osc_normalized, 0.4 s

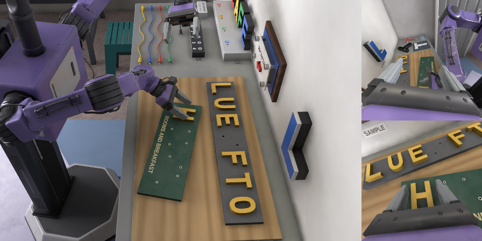R 528 115 68, 77 -2 -64, -3 -100 0, 71. L 496 187 345, 8 -95 -31, -95 2 -31, 94. Camera 658 -856 1063, -10 67 -73, 99 16 1

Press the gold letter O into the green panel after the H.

[0.285, -0.467, 0.024, -0.002, 0.000, 0.084, -0.50, 0.000, 0.000, 0.000, 0.000, 0.000, 0.000, -1.00]
